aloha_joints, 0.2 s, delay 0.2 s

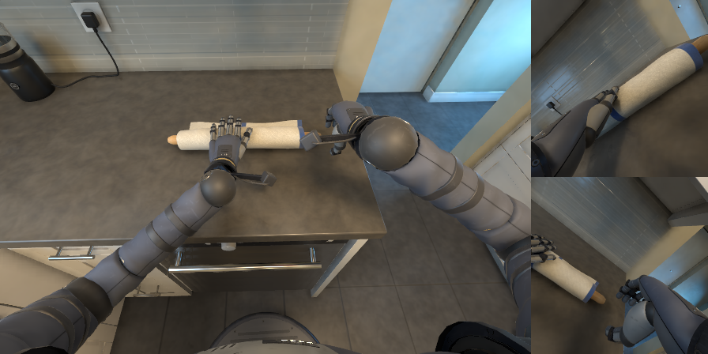R joints 39 43 -44 134 15 -92 58, 512 -176 1037, 33 -2 -94, 94 -3 33, 52, tips 15 13 124, 21 80 125, 4 80 125, -13 81 122, -27 82 109. L joints 24 18 -49 108 -21 -67 56, 574 56 910, 48 -2 -88, -88 2 -48, 28, tips 56 -106 71, 26 -144 97, 4 -154 102, -18 -145 97, -40 -124 84. Torso joints 736. Base. Camera 121 -4 1437, 58 -3 -81, -5 -100 0
[0.411, 0.319, -0.847, 1.883, -0.367, -1.170, 0.972, 0.29, 0.056, -0.106, 0.071, 0.026, -0.144, 0.097, 0.004, -0.154, 0.102, -0.018, -0.145, 0.097, -0.040, -0.124, 0.084, 0.682, 0.753, -0.762, 2.339, 0.254, -1.604, 1.006, 0.54, 0.015, 0.013, 0.124, 0.021, 0.080, 0.125, 0.004, 0.080, 0.125, -0.013, 0.081, 0.122, -0.027, 0.082, 0.109, 0.736, 0.000, 0.000, 0.000]

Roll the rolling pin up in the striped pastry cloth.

[0.534, 0.252, -0.812, 1.649, -0.291, -1.063, 0.938, 0.31, 0.055, -0.103, 0.074, 0.026, -0.144, 0.096, 0.005, -0.153, 0.102, -0.017, -0.145, 0.097, -0.040, -0.122, 0.086, 0.683, 0.752, -0.762, 2.333, 0.257, -1.601, 1.004, 0.54, 0.015, 0.013, 0.124, 0.021, 0.080, 0.126, 0.004, 0.081, 0.125, -0.013, 0.081, 0.122, -0.027, 0.082, 0.109, 0.735, 0.000, 0.000, 0.000]
